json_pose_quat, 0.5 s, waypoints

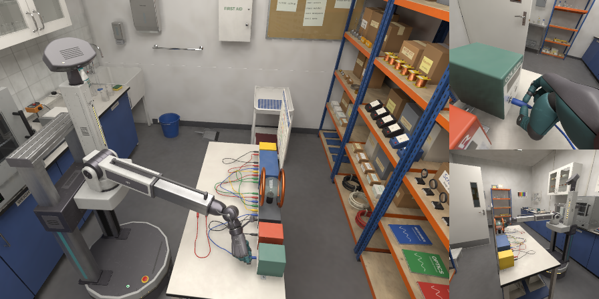R 858 -355 30, 48 -3 -88, -6 -100 0, 0, tips 16 37 104, 20 56 103, 7 33 73, -8 29 67, -17 31 59. Base. Camera 771 -1040 1152, -5 81 -59, 100 6 1
{"arm": {"position": [0.858, -0.355, 0.030], "rotation": [0.008, 0.969, -0.028, 0.247], "gripper": 0.000, "thumb": [0.016, 0.037, 0.104], "index": [0.020, 0.056, 0.103], "middle": [0.007, 0.033, 0.073], "ring": [-0.008, 0.029, 0.067], "little": [-0.017, 0.031, 0.059]}, "base": [0.000, 0.000, 0.000]}

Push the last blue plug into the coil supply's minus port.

{"arm": {"position": [0.862, -0.355, 0.028], "rotation": [0.007, 0.969, -0.028, 0.245], "gripper": 0.001, "thumb": [0.019, 0.050, 0.096], "index": [0.022, 0.044, 0.095], "middle": [0.007, 0.033, 0.070], "ring": [-0.008, 0.029, 0.063], "little": [-0.016, 0.031, 0.057]}}
